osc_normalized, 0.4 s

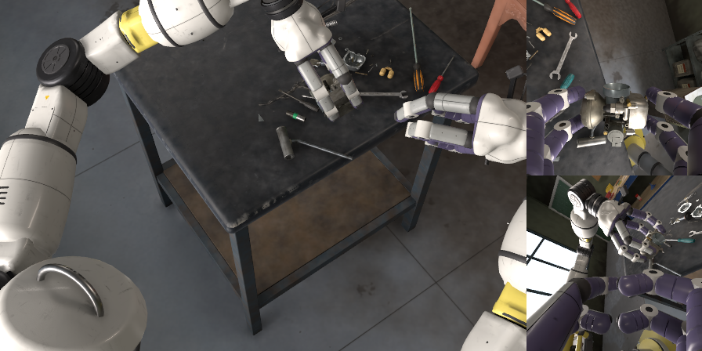R 818 120 353, -37 86 -35, 62 -5 -78, 0, tips 0 0 235, 29 18 173, -29 18 173, -29 -18 173. L 852 351 178, 19 -49 -85, -38 -84 40, 109, tips 30 69 235, 29 -65 235, -29 -66 234, -29 65 235. Camera 181 -319 1362, 29 43 -85, 78 -62 -4

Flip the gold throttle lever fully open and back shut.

[0.000, -0.002, 0.000, 0.000, 0.000, 0.000, 1.00, 0.000, 0.000, 0.000, 0.000, 0.000, 0.000, 0.000, 0.000, 0.000, 0.000, 0.000, 0.000, 0.051, 0.026, -0.219, 0.314, -0.051, -0.327, 0.07, 0.000, 0.000, 0.000, 0.000, 0.000, 0.000, 0.000, 0.000, 0.000, 0.000, 0.000, 0.000]
